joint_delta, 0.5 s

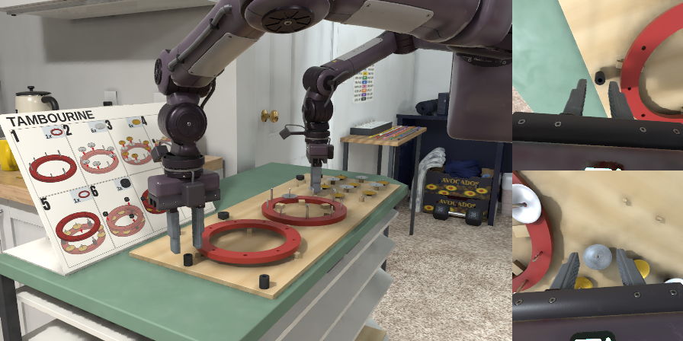R joints 100 35 -122 95 -63 6 120, 492 -184 34, 0 0 -100, 50 -87 0, 51. L joints 101 58 -119 91 -70 5 98, 491 356 51, 0 0 -100, -42 -91 0, 30. Torso joints 768. Base. Camera 24 887 334, 51 -83 -22, -85 -52 0

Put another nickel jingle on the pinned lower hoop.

R501500501500498501500482 B500500500
